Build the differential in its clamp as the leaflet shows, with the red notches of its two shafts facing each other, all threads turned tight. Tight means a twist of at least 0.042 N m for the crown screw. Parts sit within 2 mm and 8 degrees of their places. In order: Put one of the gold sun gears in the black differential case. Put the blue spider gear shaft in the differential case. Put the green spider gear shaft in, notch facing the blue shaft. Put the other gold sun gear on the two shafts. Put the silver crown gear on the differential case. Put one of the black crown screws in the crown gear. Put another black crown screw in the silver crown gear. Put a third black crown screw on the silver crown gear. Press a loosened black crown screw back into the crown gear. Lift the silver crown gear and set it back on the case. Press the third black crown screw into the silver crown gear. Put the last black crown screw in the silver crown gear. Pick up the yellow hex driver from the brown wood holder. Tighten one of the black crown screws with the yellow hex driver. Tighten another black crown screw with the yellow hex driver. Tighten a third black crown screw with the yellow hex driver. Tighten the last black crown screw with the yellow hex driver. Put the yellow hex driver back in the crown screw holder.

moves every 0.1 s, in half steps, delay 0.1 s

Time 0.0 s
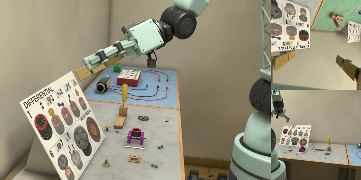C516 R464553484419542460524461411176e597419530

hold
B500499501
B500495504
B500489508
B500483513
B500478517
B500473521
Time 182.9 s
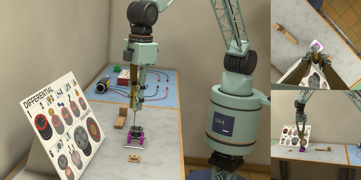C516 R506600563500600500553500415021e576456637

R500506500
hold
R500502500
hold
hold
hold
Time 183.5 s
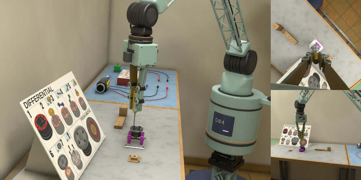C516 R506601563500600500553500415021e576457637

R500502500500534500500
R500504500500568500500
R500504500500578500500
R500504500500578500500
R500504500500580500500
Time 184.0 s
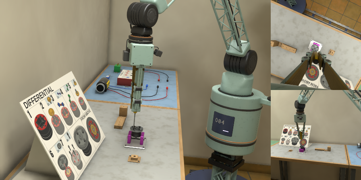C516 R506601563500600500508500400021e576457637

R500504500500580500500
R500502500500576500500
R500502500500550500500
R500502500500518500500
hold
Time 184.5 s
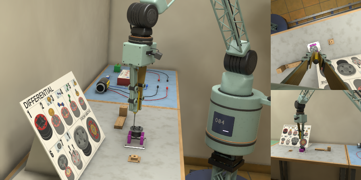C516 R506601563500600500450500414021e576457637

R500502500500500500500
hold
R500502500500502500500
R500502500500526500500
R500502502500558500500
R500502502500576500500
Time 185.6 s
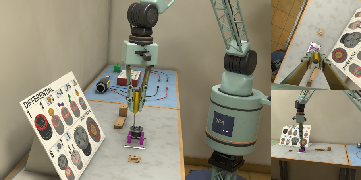C516 R506601563500600500401500487021e576457637

R500502500500580500500
R500502500500582500500
R500502500500582500500
R500502500500580500500
R500502500500580500500
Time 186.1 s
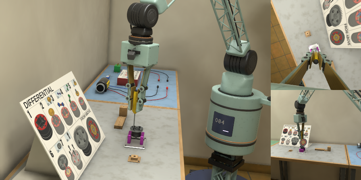C516 R506601563500600500416500554021e576457637

R500502500500582500500
R500502500500582500500
R500502500500582500500
R500502500500580500500
R500502500500580500500
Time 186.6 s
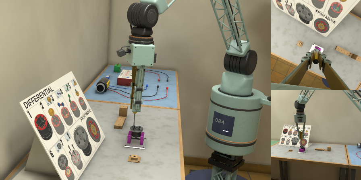C516 R506601563500600500486500599021e576457637

R500502500500582500500
R500502500500582500500
R500502500500580500500
R500502500500580500500
R500502500500582498500
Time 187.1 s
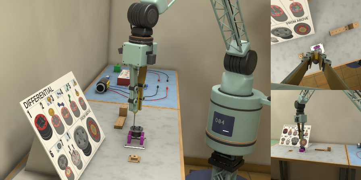C516 R506601563500600500553500585021e576457637

R500502500500582500500
R500502500500582500500
R500502500500582500500
R500502500500580498500
R500502500500580500500
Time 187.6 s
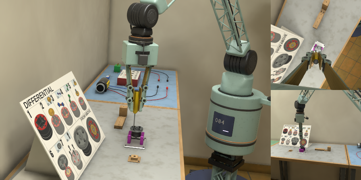C516 R506601563500600500599500515021e576457637

R500502500500582500500
R500502500500580500500
R500498500500556498500
R500494500500522500500
R500492500500480500500
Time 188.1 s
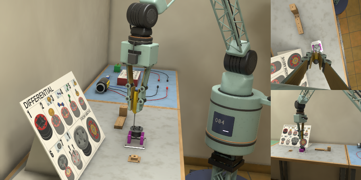C516 R506601563500600500589500454021e576457637

R500494500500444500500
R500500500500426500500
R500500500500422500500
R500498500500420500500
R500498500500420500500
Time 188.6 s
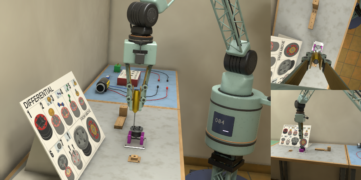C516 R506600563500600500600500509021e576457637

R500500500500422500500
R500500500500422500500
R500500500500420500500
R500500500500420500500
R500500500500422500500
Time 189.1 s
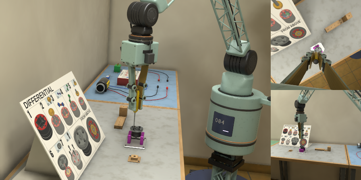C516 R506600563500600500565500576021e576456637

R500500500500422500500
R500500500500422500500
R500500500502420500500
R500500500502420500500
R500500500500422500500
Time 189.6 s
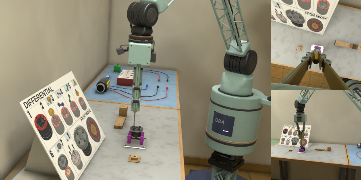C516 R506600563500600500495500600021e576457637

R500498500500422500500
R500498500500420500500
R500500500500420500500
R500500500500422500500
R500500500500422500500
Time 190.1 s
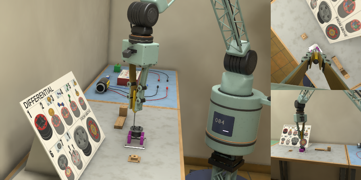C516 R506600563500600500428500569021e576456637

R500500500500420500500
R500500500500420500500
R500500500500422500500
R500500500500422500500
R500500500500420500500
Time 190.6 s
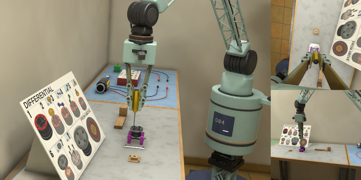C516 R506600563500600500400500500021e576456637

R500500500500420500500
R500498500500420500500
R500500500500422500500
R500500500500422500500
R500500500500420500500
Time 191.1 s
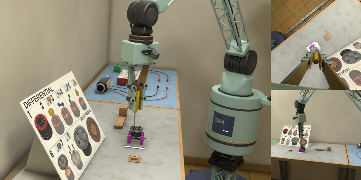C516 R506600563500600500428500431021e576456638

R500498500500420500500
R500500500500422500500
R500500500500422500500
R500500500500422500500
R500502500500444500500
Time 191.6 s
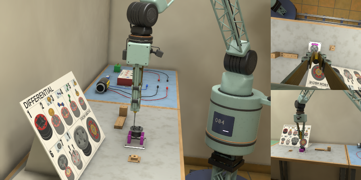C516 R506600563500600500488500401021e576457637

R500508500
R500508500500496500500
hold
hold
R500502500500534500500
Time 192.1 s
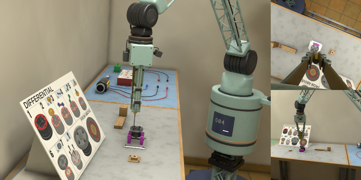C516 R506601563500600500513500401021e576457637

R500502500500568500500
R500502500500580500500
R500502500500580500500
R500502500500580500500
R500502500500580500500
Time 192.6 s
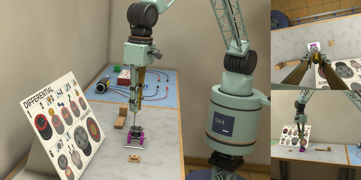C516 R506601563500600500452500412021e576457637

R500502500500580500500
R500502500500580500500
R500502500500580500500
R500502502500578500500
R500502502500578500500
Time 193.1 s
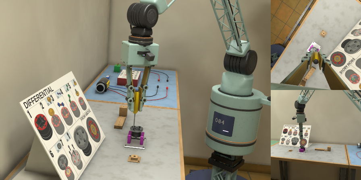C516 R506601563500600500404500470021e576457637

R500502500500580500500
R500502500500580500500
R500502500500580500500
R500502500500578500500
R500502500500578500500
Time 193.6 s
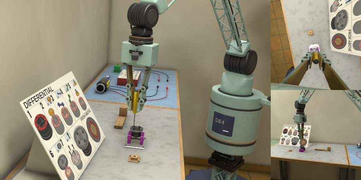C516 R506601563500600500411500545021e576457637

R500502500500580500500
R500502502500580500500
R500502500500578500500
R500502500500578500500
R500502500500580498500
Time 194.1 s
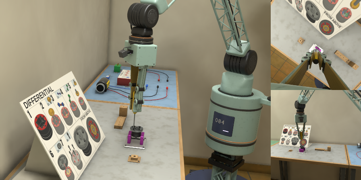C516 R506601563499600500459500591021e576457637

R500502500500580498500
R500502500500580500500
R500502500500580500500
R500502500500578500500
R500502500500578498500
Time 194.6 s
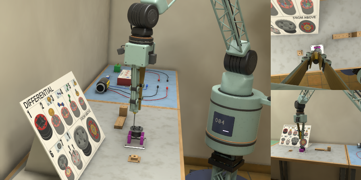C516 R506601563500600500541500591021e576457637

R500502500500580500500
R500502500500580500500
R500502500500578500500
R500502500500578500500
R500502500500580498500
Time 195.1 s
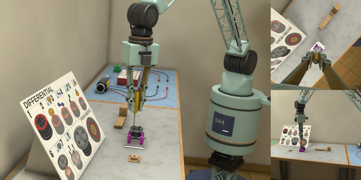C516 R506601563500600500592500538021e576457637

R500502500500580500500
R500502500500580500500
R500502500500578500500
R500500500500572498500
R500496500500546500500
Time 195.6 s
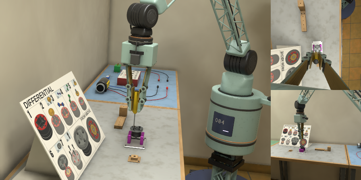C516 R506601563500600500593500465021e576457637

R500492500500510500500
R500492500500468500500
R500496500500436500500
R500500500500422500500
R500500500500420500500
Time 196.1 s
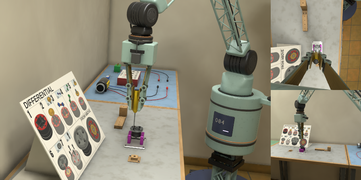C516 R506600563500600500597500476021e576457637

R500500500500422500500
R500500500500422500500
R500498500500420500500
R500498500500420500500
R500500500500422500500
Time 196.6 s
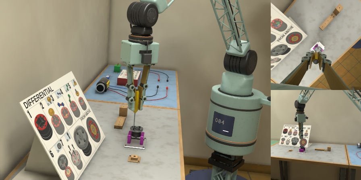C516 R506600563500600500583500556021e576456637

R500500500500422500500
R500500500500422500500
R500500500500420500500
R500500500502420500500
R500500500502422500500
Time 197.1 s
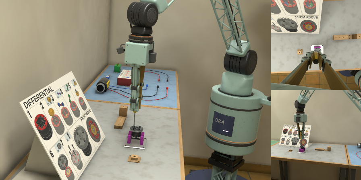C516 R506600563500600500521500598021e576456637

R500500500500422500500
R500500500500420500500
R500498500500420500500
R500500500500422500500
R500500500500422500500
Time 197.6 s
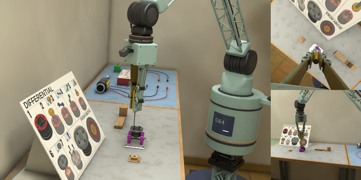C516 R506600563500600500448500585021e576457637

R500500500500420500500
R500498500500420500500
R500500500500422500500
R500500500500422500500
R500500500500420500500
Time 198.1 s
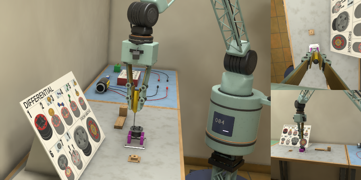C516 R506600563500600500403500526021e576456637

R500500500500420500500
R500500500500422500500
R500500500500422500500
R500500500500420500500
R500500500500420500500
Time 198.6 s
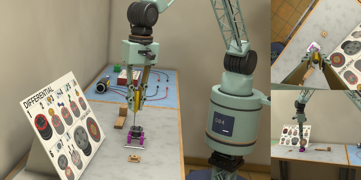C516 R506600563500600500412500452021e576456637

R500500500500422500500
R500498500500422500500
R500498500500420500500
R500500500500420500500
R500500500500422500500
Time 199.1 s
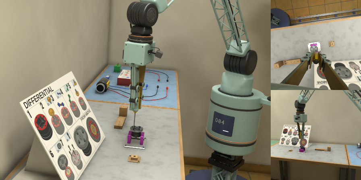C516 R506600563500600500470500405021e576456638

R500500500500426500500
R500504500500454500500
R500508500
R500506500500498500500
R500502500
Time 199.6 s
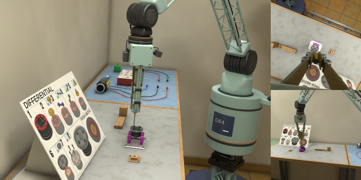C516 R506601563500600500513500401021e576457637

hold
hold
R500502500500534500500
R500502500500568500500
R500502500500580500500
R500502500500580500500
